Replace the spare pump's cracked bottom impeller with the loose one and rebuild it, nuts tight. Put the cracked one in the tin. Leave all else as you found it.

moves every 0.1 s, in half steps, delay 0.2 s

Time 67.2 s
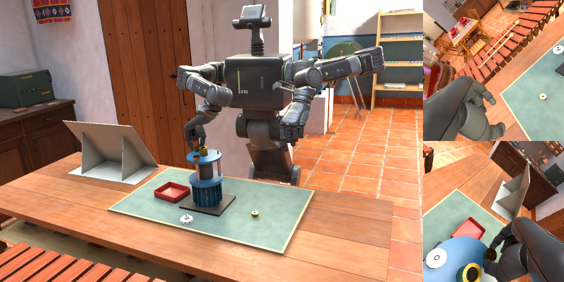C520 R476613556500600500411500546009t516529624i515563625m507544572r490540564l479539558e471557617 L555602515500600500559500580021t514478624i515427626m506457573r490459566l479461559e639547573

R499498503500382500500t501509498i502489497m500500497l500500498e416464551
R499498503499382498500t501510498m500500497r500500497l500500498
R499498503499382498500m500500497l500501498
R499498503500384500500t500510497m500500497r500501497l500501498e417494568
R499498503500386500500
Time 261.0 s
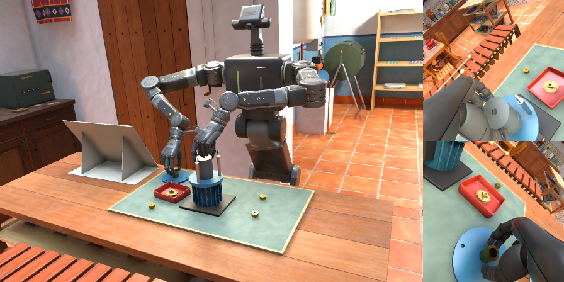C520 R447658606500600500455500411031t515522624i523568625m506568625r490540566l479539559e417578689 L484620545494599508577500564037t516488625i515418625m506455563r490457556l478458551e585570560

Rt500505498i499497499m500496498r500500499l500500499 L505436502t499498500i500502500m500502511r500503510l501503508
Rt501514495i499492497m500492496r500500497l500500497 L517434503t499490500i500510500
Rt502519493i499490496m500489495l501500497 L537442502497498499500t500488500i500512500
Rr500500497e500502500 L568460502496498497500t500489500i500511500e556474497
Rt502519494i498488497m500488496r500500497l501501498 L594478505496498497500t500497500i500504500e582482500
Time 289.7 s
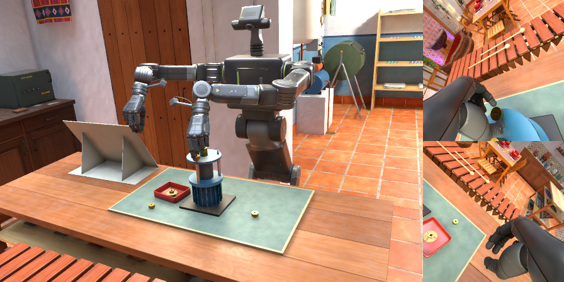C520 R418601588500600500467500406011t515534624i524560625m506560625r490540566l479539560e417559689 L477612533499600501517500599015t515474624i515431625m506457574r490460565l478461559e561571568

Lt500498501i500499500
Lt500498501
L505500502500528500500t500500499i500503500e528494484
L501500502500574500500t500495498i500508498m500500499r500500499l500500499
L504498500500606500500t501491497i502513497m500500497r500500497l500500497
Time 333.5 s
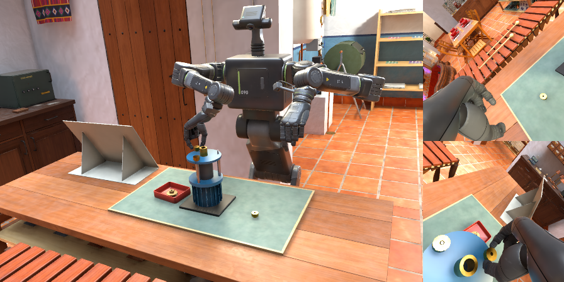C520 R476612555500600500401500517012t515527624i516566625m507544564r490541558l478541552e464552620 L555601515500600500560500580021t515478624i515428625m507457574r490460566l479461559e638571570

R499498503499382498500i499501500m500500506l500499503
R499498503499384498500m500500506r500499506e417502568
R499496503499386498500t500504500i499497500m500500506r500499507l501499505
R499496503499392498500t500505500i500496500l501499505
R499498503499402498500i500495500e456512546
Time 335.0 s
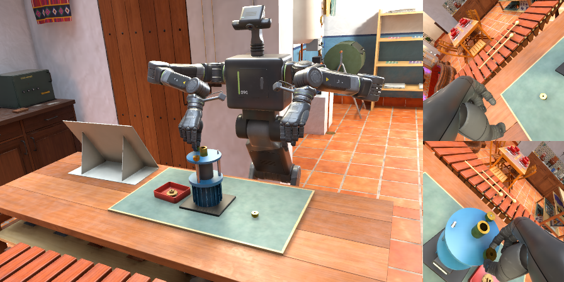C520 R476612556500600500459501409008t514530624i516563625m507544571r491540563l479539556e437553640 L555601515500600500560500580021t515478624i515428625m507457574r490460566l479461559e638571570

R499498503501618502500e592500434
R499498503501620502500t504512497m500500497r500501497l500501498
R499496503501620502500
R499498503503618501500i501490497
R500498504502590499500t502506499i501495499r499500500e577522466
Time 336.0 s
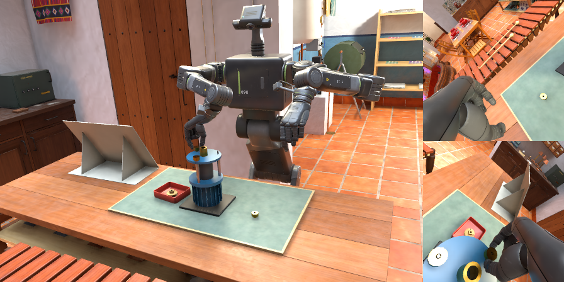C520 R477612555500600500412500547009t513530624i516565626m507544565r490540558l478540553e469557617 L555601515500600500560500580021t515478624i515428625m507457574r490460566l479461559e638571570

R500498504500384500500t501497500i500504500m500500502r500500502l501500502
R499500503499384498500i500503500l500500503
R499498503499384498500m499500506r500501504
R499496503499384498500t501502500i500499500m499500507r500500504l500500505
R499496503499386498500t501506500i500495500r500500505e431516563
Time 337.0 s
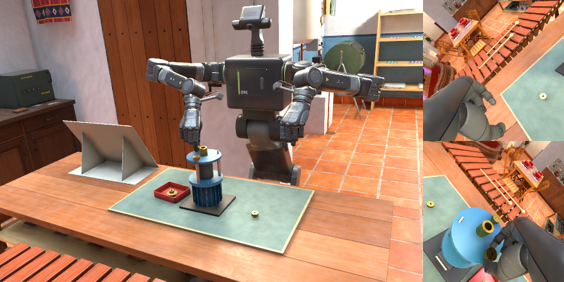C520 R477612556499600500492500400011t516529625i515566626m506543574r490540566l478539560e434551645 L555601515500600500560500580021t515478624i515428625m507457574r490460566l479461559e638571570

R496498502i501494498
Rm500500497r500500497
R497498504500530500500t499510497i501494498m500500497r500500497l501500497e505512491
R496498502502570499500t499511497i501492498m500500497
R498498501500600500500t499509498i501493498m500500497r500500497
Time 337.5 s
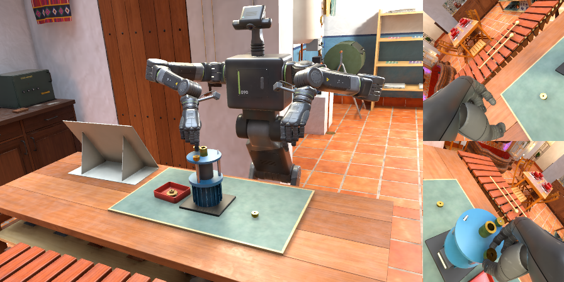C520 R477612556500600500500500400009t516529624i516564625m506544571r490540563l479539557e433551646 L556602515500600500560500580021t515478624i515428625m507457574r490460566l479461559e638571570

R498496501500612500500t500505499i500496499m500500497r500500497l500500498
R498496501500618500500t500506499i500496499m500500497r500501498l500501498e577490431
R497498504501618502500t501508498i500495498m500500497
R497498504501618502500t502509498i500493499m500501498r500501499l500501499e594496433
R500498504501618502500t502511497i500493498m500501498r499501499l500501499
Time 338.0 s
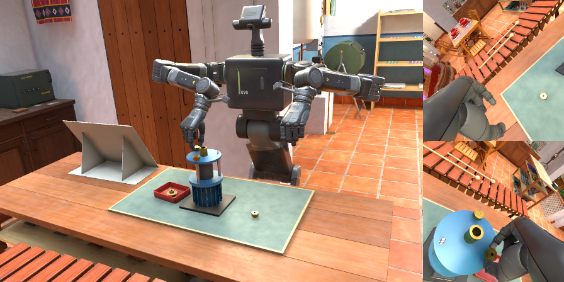C520 R477612556501600500434501425010t514529624i516564625m506544567r490540559l479539554e444551634 L556601515500600500560500580021t515478624i515428625m507457574r490460566l479461559e638571570

R499496503500616500500t503512497i501492498m500501498r499501498l500501498
R499498503500618500500
R500498504500592500500t502506499i501495499r500500499l500500499
R502498504502548499500t500499500i499500500m500500501r501500501l500499501
R499498503500488500500t500498500i500501500
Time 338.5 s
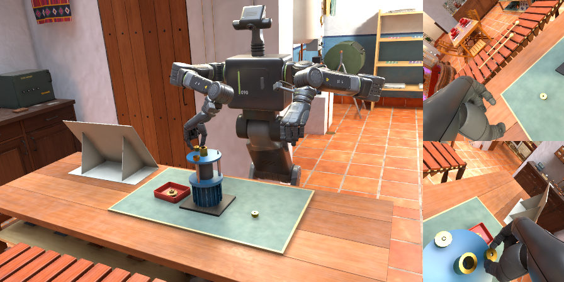C520 R476612556500600500404500529009t513530624i516563625m506545563r490541557l478541551e466555619 L555601515500600500560500580021t515478624i515428625m507457574r490460566l479461559e638571570

R499496503500432500500t500497500i500501500r500500501e457464521
R498498505500396500500t500497500i500501500e431446536
R498498505500384500500t500497500i500502500
R500498504499382498500t500497500
R499498503499384498500t501498500m500498503r500500502l501500502
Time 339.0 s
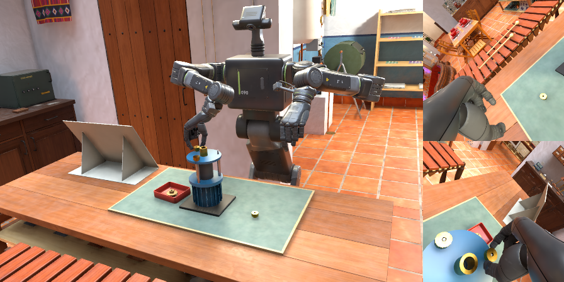C520 R476612555500600500400500510013t513527624i515566625m506545564r490541558l478540552e463552621 L555601515500600500560500580021t515478624i515428625m507457574r490460566l479461559e638571570

R499498503499384498500i500501500m500499507r500498503l500500502
R499496503499384498500t501500500m500499507r500499506l501499505
R499496503499386498500t501505500i500495500m500500507r500500507l500499506e428512567
R499496503497394499500i500495500
R498498501497408499500i500495500e464506540
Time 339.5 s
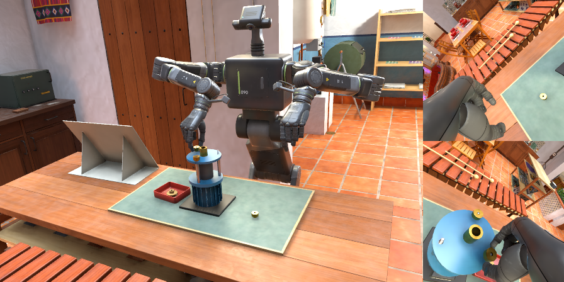C520 R477612556500600501433501426016t514525624i515569625m506543569r490540560l478540554e441549637 L555601515500600500560500580021t515478624i515428625m507457574r490460566l479461559e638571570

R498498501499446498500t500501501i499499500
Rt500503499i500495498r500500499
R498498501499498498500t500508498i501491497m500500498r500500497l501500498
R498498501499510498500t501511497i502488497m500500497
R499498503500546500500t501511497m500500497r500500497l501500497e509524482
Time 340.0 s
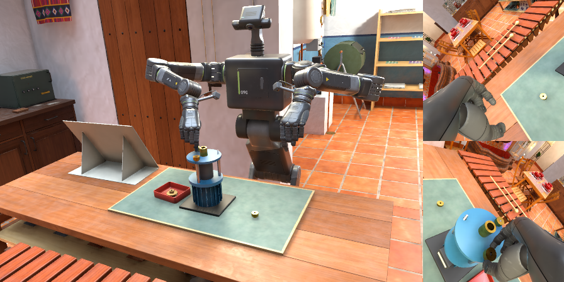C520 R477612556500600500500500400011t515528625i515565626m506543574r490540566l478539560e433551646 L555601515500600500560500580021t515478624i515428625m507457574r490460566l479461559e638571570

R499498503500584500500t501512497m500500497r500500497
R499498503500606500500m500500497r500500497l501500497
R498496501500616500500t501511497m500500497r500500497
R498498501501618502500m500500497r500500497l500500498e581494429
R499498503501620502500m500500497l500500498e592488430
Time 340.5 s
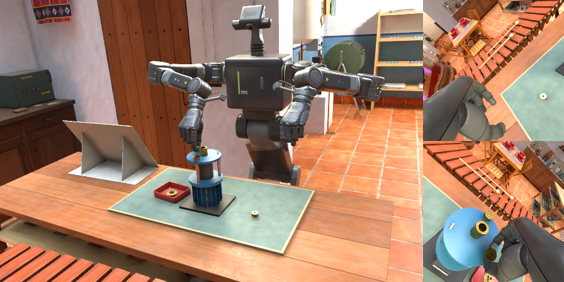C520 R477612556501600500453501412009t515529624i516563625m507544570r490540562l479539556e438553639 L555601515500600500560500580021t515478624i515428625m507457574r490460566l479461559e638571570

R499496503501618502500t502511497m500500497r500501497l500500498
R499496503501618502500
R499498503501618502500t503511497m500501497l500501498
R499498503501614502500t502509498i501492498m500501498l500501499e598530454
R502498504500576500500t501503499i500497499m500500501
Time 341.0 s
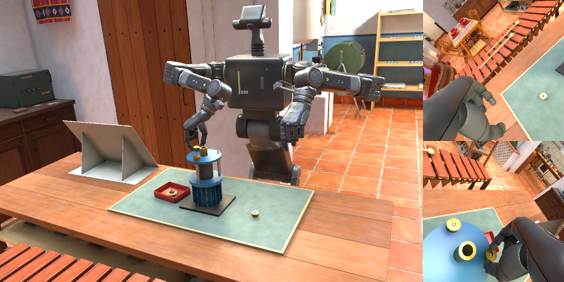C520 R476612556501600500400501496009t514529624i516563625m507544565r491541558l479539553e458554623 L555602515500600500560500580021t515478624i515428625m507457574r490460566l479461559e638571570

R502496504500530500500t500499500i500501500r500500501l500499501
R499496503500466500500t500498500e480480510
R499496503500416500500t500497500i500501500e445450529
R498498505500390500500t500497500
R498498505499384498500t500497500i500503500
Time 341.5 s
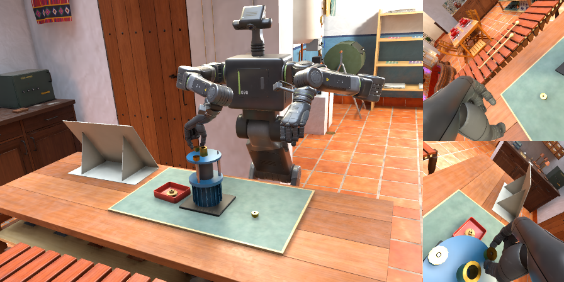C520 R477612555500600500408500539011t514528624i515566626m507544565r491541558l479540553e469557617 L555602515500600500560500580021t515478624i515428625m507457574r490460566l479461559e638571570

R500498504499382498500i500502500
R499496503500384500500i500502499m500500502r500499501l501500502
R499498503500384500500t501500501i500501500m500499505r500500502e420498564
R499498503499384498500t502502501i500497500m499500509r499499508l500500506
R499498503499390498500t502505500i500496500r499500507
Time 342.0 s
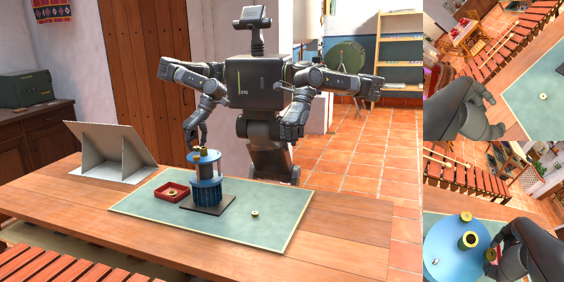C520 R477612556500600500418500443016t513525624i515568626m507544566r491541558l479539553e448549631 L555601515500600500560500580021t515478624i515428625m507457574r490460566l479461559e638571570

R499498503499398498500t501506500i500494500l500500504e451512551
R498498501499424498500t500506500i500495500m500500501
R496496500497462499500t500501500i500499500
Rt500504498i501495498m500500499r500500499
R498498501t499509497i501492497m500500497r500500497l500500498
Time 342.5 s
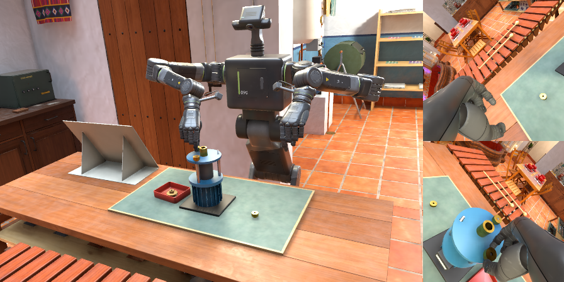C520 R477612556499600501495501400010t515529625i515565626m506544574r490540566l479539559e434551645 L555601515500600500560500580021t515478624i515428625m507457574r490460566l479461559e638571570

R499498503499500498500t499512497i501490497l501500497
Rt500512497m500500497r500500497e502494499
Rt500512497m500500497r500500497l501501497
Rm500500497
R498498501500508500500i502490497m500500497r500500497l500500498
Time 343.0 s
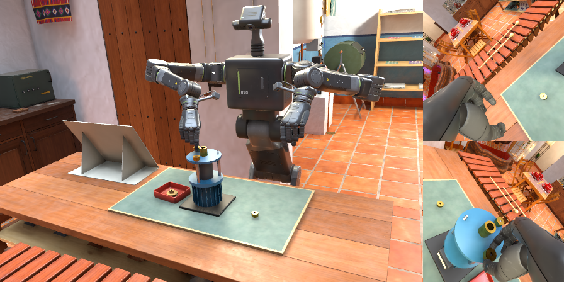C520 R477612556500600500500500400009t516529624i515563625m506544572r490540563l479539557e433551646 L555601515500600500560500580021t515478624i515428625m507457574r490460566l479461559e638571570

R499498503502542499500m500500497r500501497l500500498e510512484
R499498503502580499500
R499498503500606500500m500500497r500501497l500501498
R499496503501614502500
R499496503501618502500t503512497m500500497r500501498l500501498e581492429
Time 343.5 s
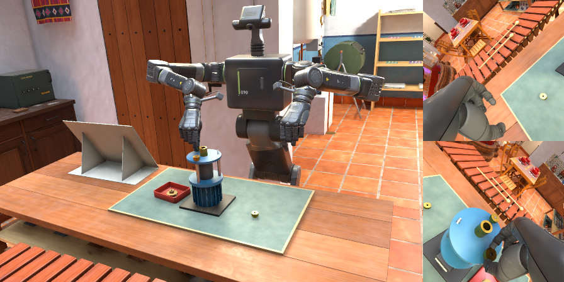C520 R477612556501600501472501404008t514530624i516563625m506544567r490541559l479540553e435552643 L555601515500600500560500580021t515478624i515428625m507457574r490460566l479461559e638571570

R499498503501618502500e591492431
R499498503501618502500e595498435
R499496503501618502500m500501499r500502499l500501499
R499496503501620502500
R499498503500616500500t503510497i500492498r500501500
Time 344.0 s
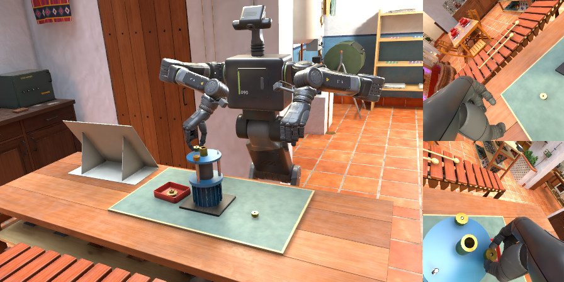C520 R476612556501600500407501463008t513530624i516563625m506544564r490542556l478541551e454551626 L555602515500600500560500580021t515478624i515428625m507457574r490460566l479461559e638571570

R502498504502580499500t501504499i500497499r500499500
Rt500499500i501500500m500499501l500499501
R500496504500470500500t500498500i501500500r500499500
R499496503498418501500t500497500i500500499e444458527
R497498504500390500500t500497500i500501499e426446541
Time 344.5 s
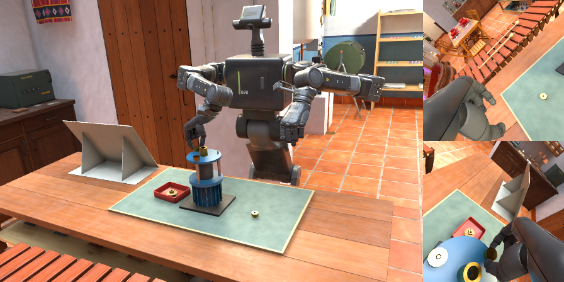C520 R477612555500600500412500548009t513530624i516565625m506545563r490542556l478542551e471558616 L555602515500600500560500580021t515478624i515428625m507457574r490460566l479461559e638571570

R498498505502384499500t500496500i500502499
R500498504499382498500i500502500
R499498503499382498500t501498500m500500504r500499502l501500501
R499498503499384498500i499501501m500500506r500498506l501498505
R499498503499384498500t502502501i499501501m500500510r500498510l501498508e422508568
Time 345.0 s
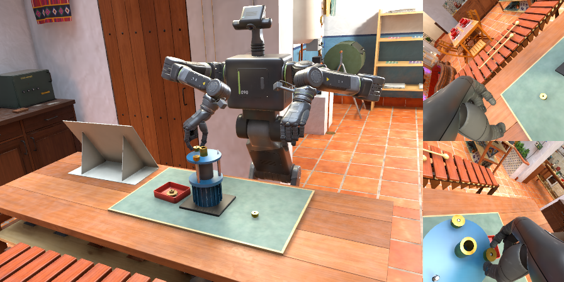C520 R477612556500600501404500473014t513526624i516567625m506544564r490542556l478541551e453549627 L556601515500600499560500580021t515478624i515428625m507457574r490460566l479461559e638571570

R499498503499390498500t501505500i499497500
R497496504499398498500t501505500i500495500e450512552
R498496501497420499500t500506500i500494500e467510536
R497496499497458499500i500499500
R498498501499486498500t500504499i501497499r500501499
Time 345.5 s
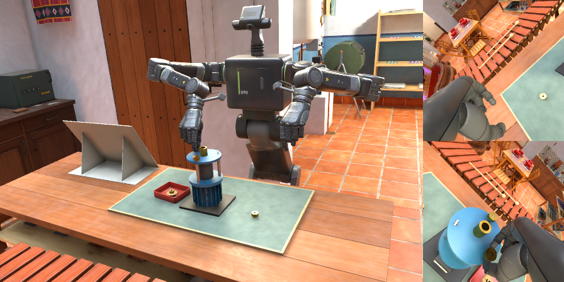C520 R477612556500600501481501402011t515528624i515566625m506543574r490540566l479539559e435550643 L555601515500600500560500580021t515478624i515428625m507457574r490460566l479461559e638571570

Rt500508497i501493498m500500497r500501498l500500498
R498500501499520498500t501512496i502489497r500500497l501500497e502510495
R498500501500558500500i501490497m500500497r500500497e514520478
R499498503500592500500t501513496m500500497r500500497l501501497
R499498503500612500500t501513497m500500497r500500497
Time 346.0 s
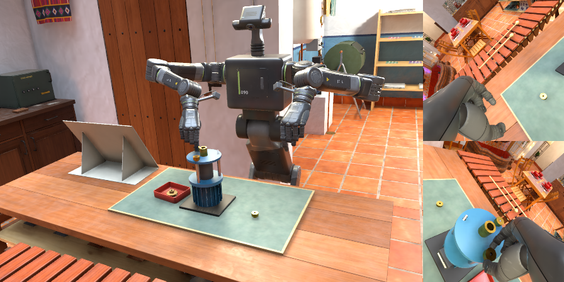C520 R477612556500600500495500400010t515528624i516564625m506544572r490541564l479539558e433552645 L555601515500600500560500580021t515478624i515428625m507457574r490460566l479461559e638571570

R498498501500618500500m500500497r500500497l500500498e575490430
R498498501501618502500t501512497m500500497r499500497l500500498
R497498504501618502500e592492433
R497498504501618502500m500500497r500501497l500501498
R499496503501618502500
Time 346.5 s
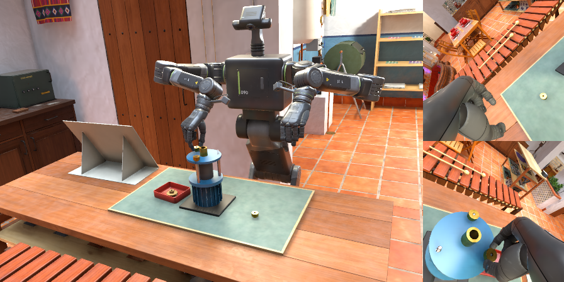C520 R477612556501600500417501444009t514529624i515563625m507544568r490540560l479540554e447553631 L556602515500600500560500580021t515478624i515428625m507457574r490460566l479461559e638571570

R499498503503618501500m500500497r500501498l500501498
R500498504502604499500t502508498i501494498m500500499l500500499e588526461
R501498506500564500500t500501500i500498500m500500501r500500501l500500501
R501496506500508500500t500498500i500501500
R500498504500448500500t500497500e466474517
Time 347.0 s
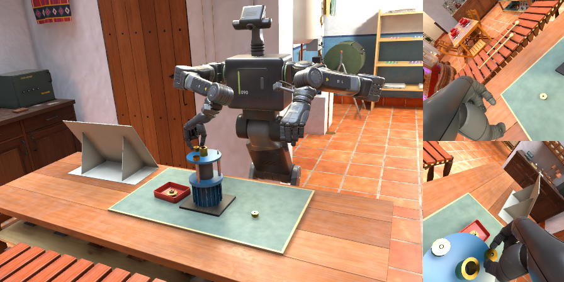C520 R476612555500600500405500533009t514530624i515564625m507544564r490541557l478541552e469557617 L555602515500600500560500580021t515478624i515428625m507457574r490460566l479461559e638571570

R498498505500404500500t500497500i500501500e437452531
R498498505500384500500t500497500i500501500
R498498505500382500500t500497500m500500502r500499501l500499501
R499498503499382498500i500502500m500499503r500500502l500499504
R499498503499384498500m500498504r500500502
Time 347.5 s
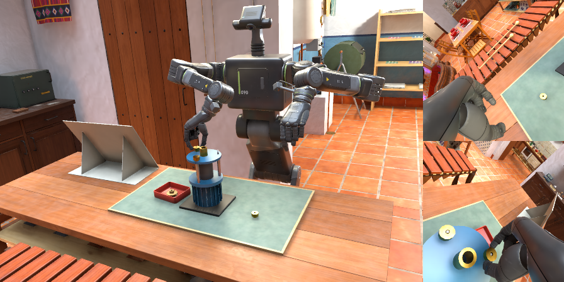C520 R476612556500600500400500496013t514527624i515567625m507544566r490541558l478541553e460551623 L555601515500600499560500580021t515478624i515428625m507457574r490460566l479461559e638571570

R499498503499384498500m500498504r499501504l501499504e419502567
R499496503499386498500t501504500i500496500m499501506r500499506l501499504
R499496503497394499500t501505500
R498496501497402499500i500495500e458508545
R497498499497432499500t500504500i500495500
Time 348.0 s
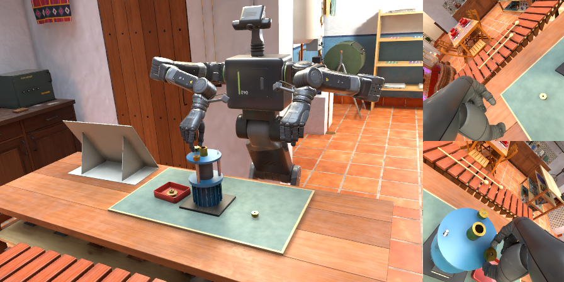C520 R477613556500600501453501412014t514525624i515568625m507542571r490541563l479539558e439550639 L555602515500600500560500580021t515478624i515428625m507457574r490460566l479461559e638571570

R497496499t500503500i499500500
R498498501499494498500t500503499i500497499m500500499
Rt500508498i501493498m500500497r500501498l500501498
Rt501511497i502489497r500500497l501500497
R499498503500516500500m500500497l501500497e504504494 L495502503
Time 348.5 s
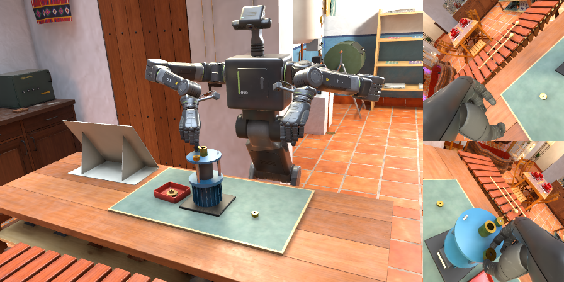C520 R477612556500600500500500400010t515529625i515564626m506544574r490540566l479539560e433551646 L555601515500600500560500580021t515478624i515428625m507457574r490460566l479461559e638571570

R499498503502554499500t500512497i501490497m500500497r500500497l501500497e517510476 L490512503
R499498503502590499500t500512497m500500497r500500497 L482526504500502500500
R499498503500610500500t501512497m500500497l500500497 L470548503500506500500
R499498503499616503500t502512497m500500497r499500497l500500498e572488433 L459566502500508500500
R499498503501618502500 L450584502500510500500e469528486
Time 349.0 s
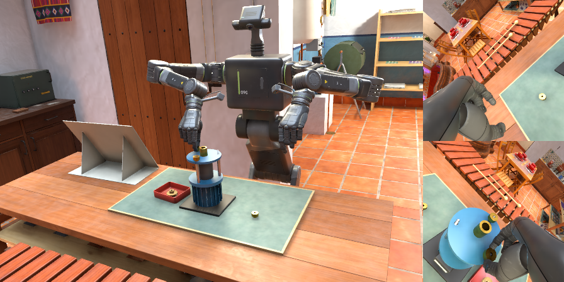C520 R477613556501600501467501406009t514529624i515562625m506544570r491540561l479539556e436552642 L554605515500600500560500580021t515478624i515428625m507457574r490460566l479461559e637572570

R499498503501618502500t503512497m500500497r500501497l500501498e592494433 L445592502500510500500
R499498503500618500500 L442596504500510500500
R499496503501618502500m500500497r500501498e595516444 L442596504498510501500
R499496503501618502500 L444594503498510501500
R502498504501606502500t503509498i501493498l500501499 L445592502498510501500
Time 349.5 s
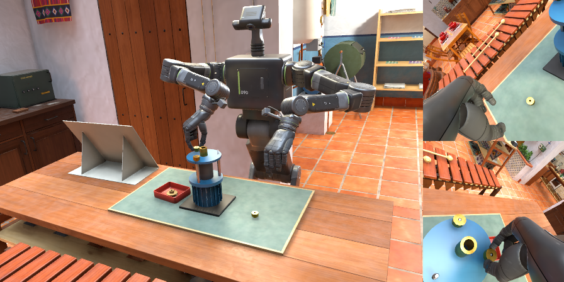C520 R476613556501600500402501479009t514529624i515562625m506544565r490541558l479540552e455551625 L541626516500600501567499575021t515478624i515428625m507457574r490460566l479461559e629580567

R502498504502568499500t501502500i500498500m500500501l500501500 L448586503500510500500
R500498504501516497500t500499500i500500499r500500501l500500501 L453576503500508500500
R499498503499454498500t500497500i500500499l500499501 L464554504498506501500
R499498503498408501500t500497500i500501500e437458531 L478534504498504501500
R500496504500386500500t500497500i500501500 L490514503
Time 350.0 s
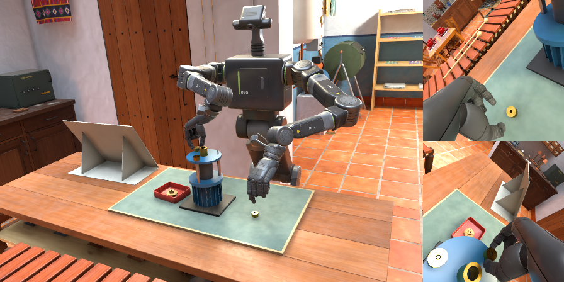C520 R476612556500600500412500547010t514529624i515565626m506544564r490541557l478541552e471557617 L528650516500600501573499568021t515478624i515428625m507457574r490460566l479461559e616591565

R500496504500384500500t500497500i500502500
R500498504499384498500 L501498502
R499500503499384498500i500502500m500499504r500500502l501500502
R497498504500384500500t501499500m500499505r500498503l500500502e417498568
R497498504500384500500t501504500i500497500m500500509r500499508l501499507
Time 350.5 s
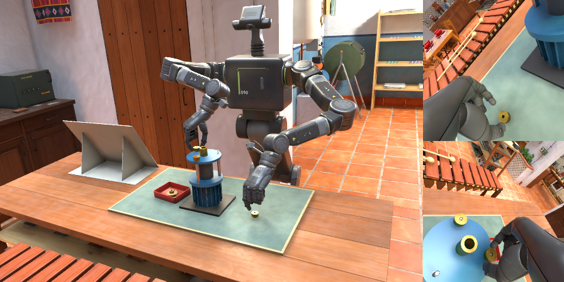C520 R477612556500600500410500457015t514525624i515567625m506544565r490541558l478540553e451549628 L525654516500600500574500567021t515478624i515428625m507457574r490460566l479461559e613594566

R499496503499392498500t501505500i500496500
R499498503499400498500i500496500e453512550
R498498501499430498500t500504500i500495500 Le498494496
R497498499499468498500t500500499i500498500
Rt500505499i501494499m500500499r500501499l500500499
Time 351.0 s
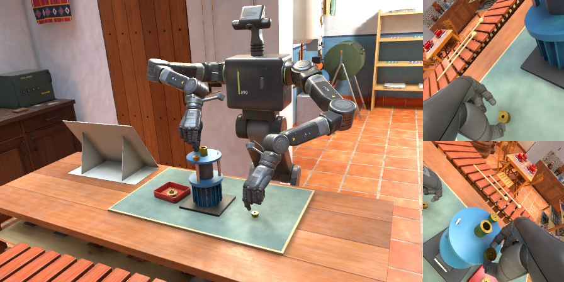C520 R477612556499600501477501403011t515528624i515566625m506543574r490540566l479539559e435551644 L525655516500600500574500567021t515478624i515428625m507457574r490460566l479461559e613594566

R501498502499502498500t501510497i502491497m500500497r500500497l500500497
R501498502499532498500i501492498l501500497e505516488
R499498503500570500500t501509498i501494498m500500497r500500497e521518470
R501498502500600500500i501493498m500500497r500500497l501501497
R503498501500614500500t502509498i501492498m500500497r500500497
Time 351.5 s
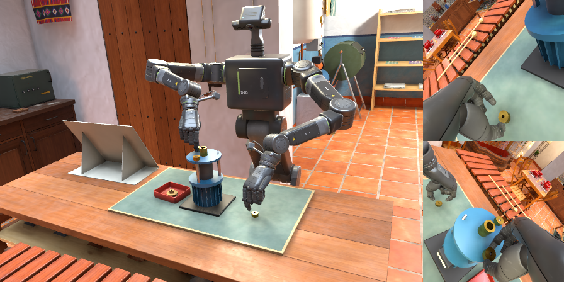C520 R476613556500600500493500400010t515529624i516564625m506544572r490540564l479539558e433552645 L525654516500600500574500567021t515478624i515428625m507457574r490460566l479461559e613593565

R502498499500618500500t503510498i501491498m500500497r500500497e576494429
R500498500501620502500t503511497i501491497m500500497r500500497l500500498
R501496502501618502500t504512497i501491497m500500497l500500498e592494434
R501498502501620502500m500500497r500501497l500500498
R500496500501620502500m500500497l500501498
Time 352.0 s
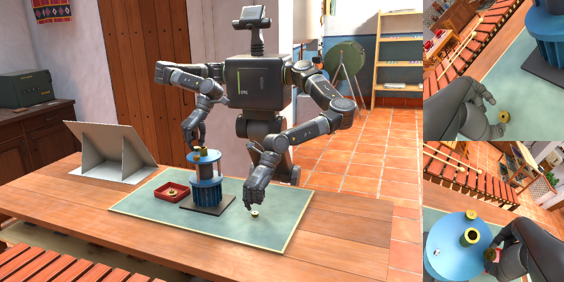C520 R476613556501600500414501448009t513529624i516563625m506544568r491540560l479540554e448553630 L525654516500600500574500567021t515478624i515428625m507457574r490460566l479461559e613593565

R501496502501618502500
R499498503501594502500t502506499i500495499l500501500e581526465
R500498504501550502500t500499500i500499500m500500502r500499501l500499501
R499496503500492500500t500498500i501500500m500500502l500499501
R499496503498434501500t500497500i501500500e455462522
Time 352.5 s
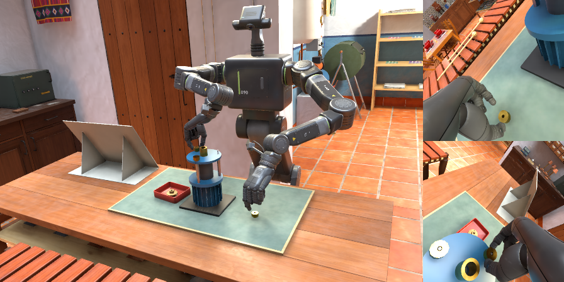C520 R477613556501600500410501543008t513531624i515564625m507544564r491541557l479541552e469558617 L525655516500600500574500567021t515478624i515428625m507457574r490460566l479461559e613593565

R497496504498398501500t500497500i500501499e428444540
R499498507500384500500t500497500
R498498505502384499500t500498500
R499498503500382500500t500498500i500501500m500500502r500500502l501500502
R499498503499384498500t501499500i500502500r500500503l501499502
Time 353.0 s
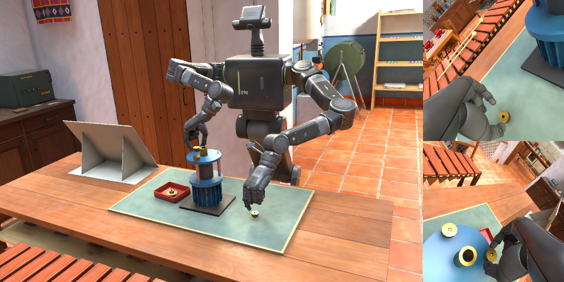C520 R476613555500600500400500500013t513527624i516566625m507544566r491540558l479540553e458550623 L525654516500600500574500567021t515478624i515428625m507457574r490460566l479461559e613593565

R499498503499382498500i500502501m500500502r500499503l500499505e419506567
R499496503499388498500t502504501i500498501m500500507r499501506l500500506
R499496503499396498500e443514557
R499498503497410499500t501504500i500495500e460510545
R498498501497444499500t500505500i500494500
